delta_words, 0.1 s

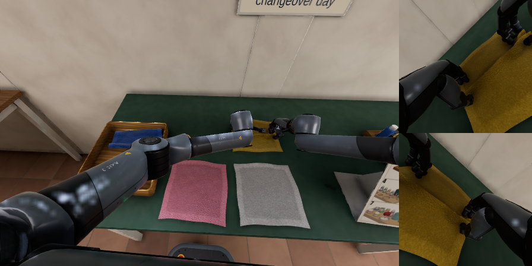R 373 610 499, 0 100 2, -1 -2 100, 22, tips 18 35 120, 26 70 123, 6 78 124, -15 79 121. L 193 610 511, 0 100 1, -19 1 -98, 36, tips 17 -24 123, 26 -74 124, 6 -79 124, -15 -78 121. Base. Head 4 50. Camera 628, 0 77 64, 100 0 0

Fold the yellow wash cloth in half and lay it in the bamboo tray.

R down 2 away 1 close 12t500503500i500493499m500491500r501490500 L left 1 down 3 away 1 tipaway 0 close 22t501487497i499509498m500509499r501508500 E500500
